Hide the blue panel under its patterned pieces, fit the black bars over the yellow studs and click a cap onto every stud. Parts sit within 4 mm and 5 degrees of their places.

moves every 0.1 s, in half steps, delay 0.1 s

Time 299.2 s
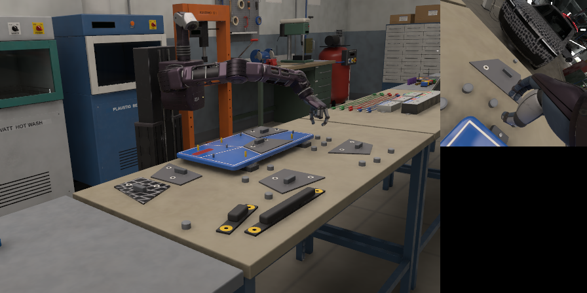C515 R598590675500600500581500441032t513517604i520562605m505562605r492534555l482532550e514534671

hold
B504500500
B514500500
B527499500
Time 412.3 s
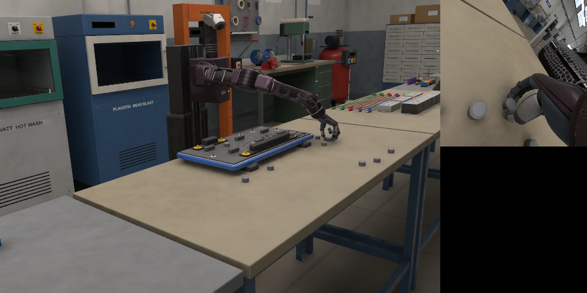C515 R614612691500600500600500499020t513522605i520554606m505555605r491534556l482533550e528546693

Rm500495500
Rt500503500i499496499m500499500
Rt501508499i499495499m500500499r500500499l501500499
R499496502r500500498l501500498
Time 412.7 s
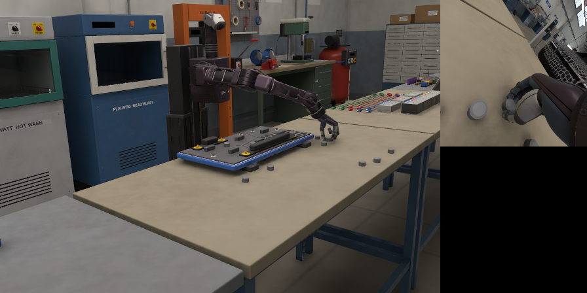C515 R614611691500600500600500499019t512520605i520553606m505551606r491534556l482533550e528546693

R499484502m500499499
R499468502r500500498l500500498
R496442505i499495499r500500498
R488426506500498500500
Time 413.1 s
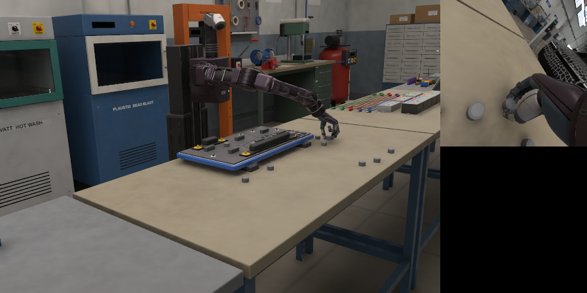C515 R614607691500600500600500499018t512522605i520553606m505552605r492534553l482533548e527542691

R471420511
R454430517500496500500
R437448522500494500500e447444467
R424466527502492501500
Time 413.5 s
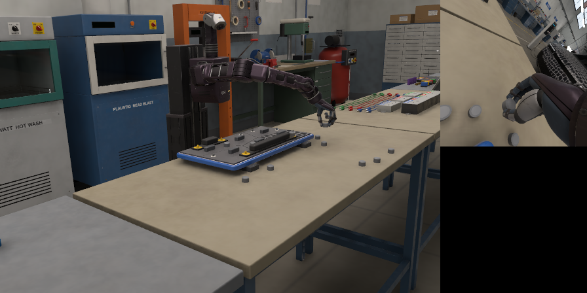C515 R609594693501600500600499501018t512522605i520552606m505552605r492534552l482533548e521534687

R406482533500492503500
R395492537499490502500
R388500540500490500500
R385504540502488501500
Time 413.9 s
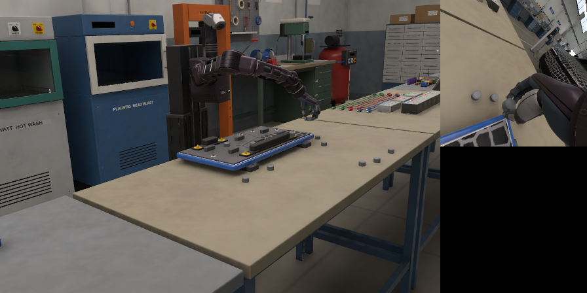C515 R591589699500600499600500506018t512522605i520552606m505552605r492534552l482533548e506525680

R385508540502490501500
R388510540502490501500
R409510533502492501500
R433510524500492503500
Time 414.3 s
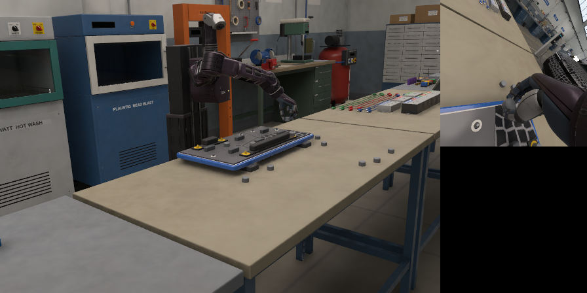C515 R566591707501600500599499514018t512522605i520552606m505552605r492534552l482533548e485528672

R463508515
hold
hold
hold
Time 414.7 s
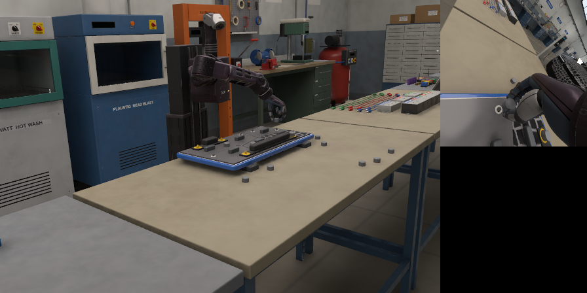C515 R559592710500600500599500517018t512522605i520552606m505552605r492534552l482533548e481529672

R500500503
R500508503
R503522502
R503532502
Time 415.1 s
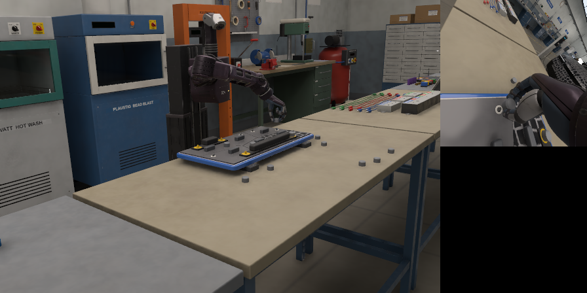C515 R559592710500600500599500517018t512522605i520552606m505552605r492534552l482533548e482529672

R500532503
R499528502
R499524502
R500518503
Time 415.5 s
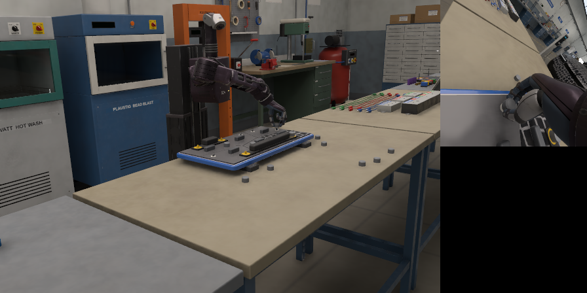C515 R559599709500600500599500517017t512522605i520552606m505552605r492534552l482533548e483533671

hold
hold
hold
Rt500503499i500498499m500499500
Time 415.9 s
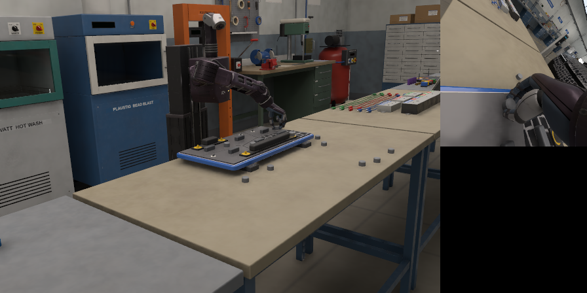C515 R560601710500600500599500517017t512522605i520552606m505552605r492534552l482533548e484533671

Rt500499500i500499500m500499500
Rt500498500i500502500m500502500
Rt500496500i500504500m500505500
Rt501494500i500510499m500508500r500500501l500500501
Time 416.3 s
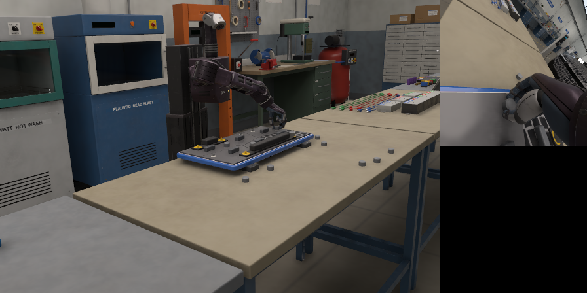C515 R560601710500600500599500517020t512520605i520553606m505553605r492534552l482533548e484534671

Rt501497500i500508499m500506500r500500502
Rt501500499i500504499
Rr500500502l500500501
R499490502l500500501
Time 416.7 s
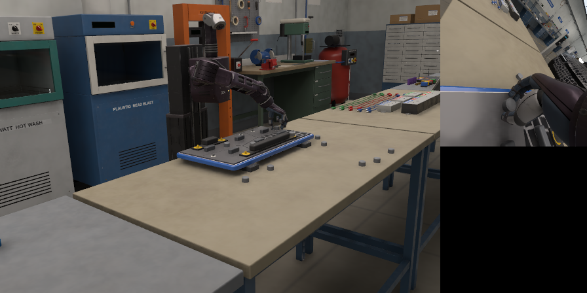C515 R560601710500600500599500517030t513517605i520561605m505560605r492534554l482533548e484534671

R499472502t500501500i500499500
R498466503t500504500i500496500m500495500l501500501
R498476503
R498490503t500504500i500496500m500495500
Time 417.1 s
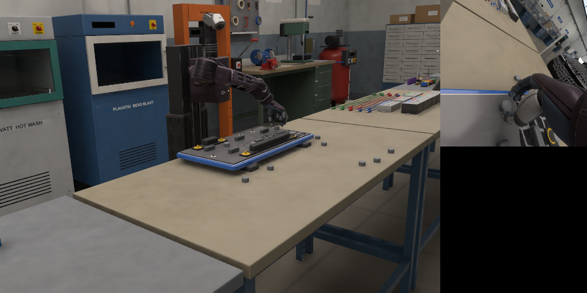C515 R559597709500600500599500517028t513519604i520560605m505559605r492534555l482533549e483532671

R500496503t500503500i500496500m500495500
Rt500503500i500496500m500495500
Rt500503500i500496500m500495500
R499502502t500503500i500496500m500495500
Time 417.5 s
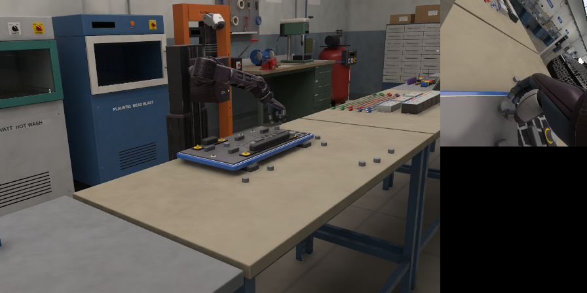C515 R559596710500600500599500517016t513524604i520554605m505551605r492534555l482533550e482531671

R499504502t500503500i500495500m500495500
R500506503t500504500i500495500m500495500
R502508501t499498500i499495500m500495500
R502512501i499495500m500495500
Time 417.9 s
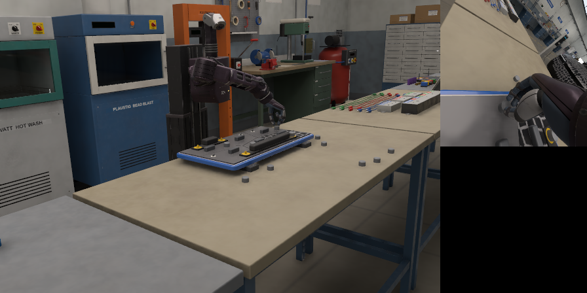C515 R559597710500600500599500517007t513527604i520548605m505545605r492534555l482533550e482532671

R499516502i500495500m500497500
R498520503t500501500i500498500m499500500
R496526502t501509498i499498498m500499499r500500499l500500499
R494528501
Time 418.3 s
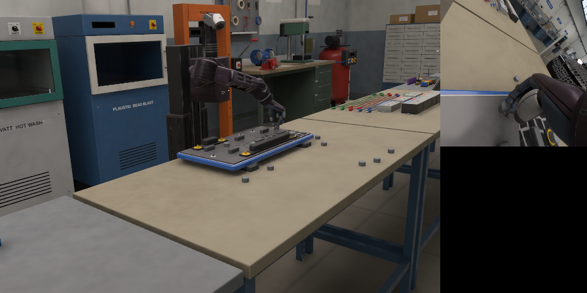C515 R560598710501600500599499517005t512525604i520544606m505540603r492534555l482533550e483533671

Rr500500498
Rl500500499
R496524499
hold
hold
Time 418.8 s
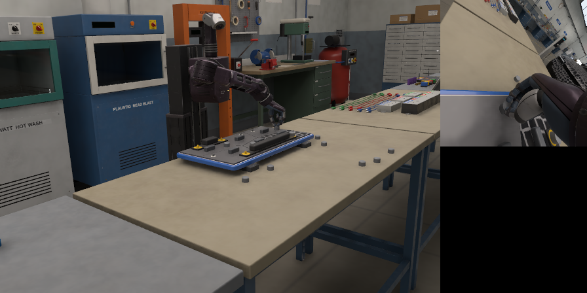C515 R560598710502600500599498517004t512527604i520546605m505539602r492534553l482533548e483533671

R496526499
R496528499
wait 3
R496512499
R497498498
R503480500t501501500i500501501m500507503
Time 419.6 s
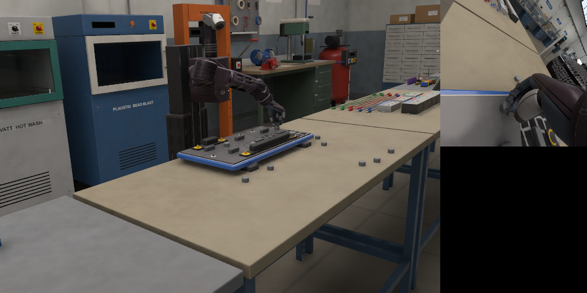C515 R559598710500600500599500517002t512530603i520548605m505540603r492534553l482533548e483533671

R514466501500498500500t500491501i501510501m500517503r500500501l500500501e508472506
R537460508500494500500t500483502i501518501m500523502r500500502e530466511
R561466509500492500500t500485501i500516500m500519500e553470516
R590478512500488500500l500500501
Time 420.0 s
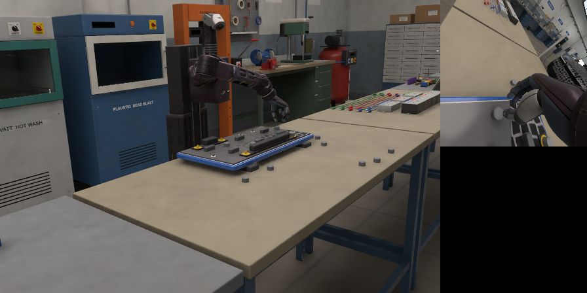C515 R564592710500600500598500519026t513520605i520559606m505558606r492533555l482533549e485529672

R607492512500486500500
R613510514500486500500
R609524513498486499500
R587532509498488499500
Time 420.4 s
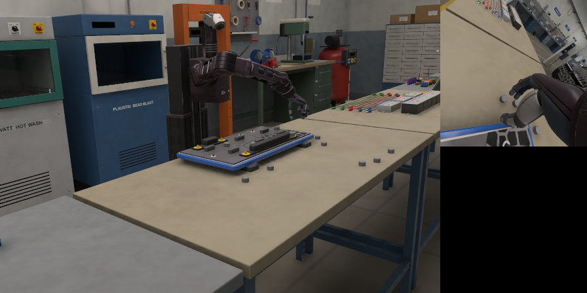C515 R586592712499600500596501528039t513514604i520565606m505565605r492534555l482533550e503526678

R561532507498492499500
R532522505500496497500
hold
hold
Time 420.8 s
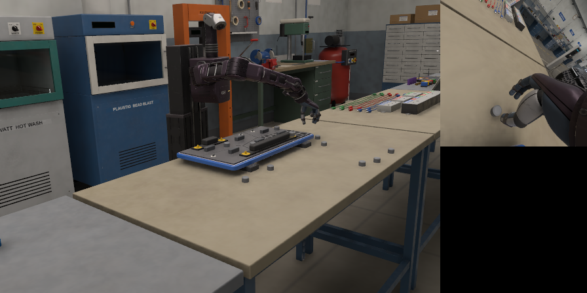C515 R597597713500600500594500533039t513514604i520565606m505565605r492534555l482533550e515533683

hold
hold
R500518503t500504500i500498500m500499500e503500502
R500538503t500505500i500497500r500500499l501500499
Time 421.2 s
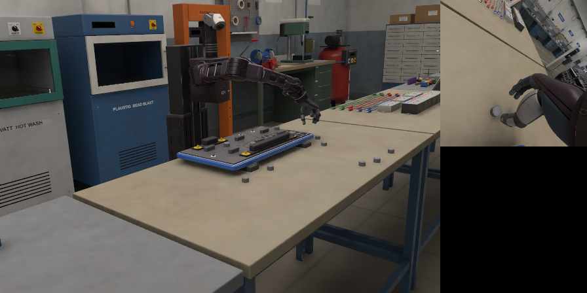C515 R597597713500600500594500533039t513514604i520565606m505565605r492534555l482533550e515533683

R499554502t500503500i500498500r500501500l501500500
R499558502t500499500m500498500r500500501
R499548502r500500501l500500501
R499536502t500504500i500494500m500495500
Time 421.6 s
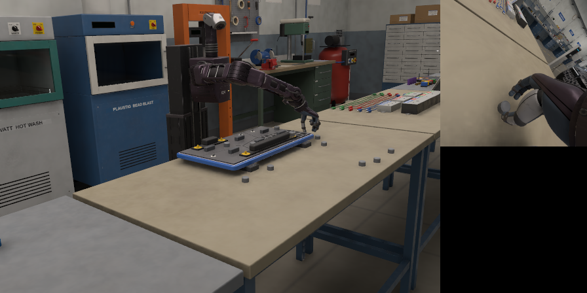C515 R597608713500600500594500533034t513517604i520563606m505564605r492534556l483533550e517537684

R499518502
Ri500494500m500495500
R499500504t500504500i500494500m500495500
Rt500504500i500494500
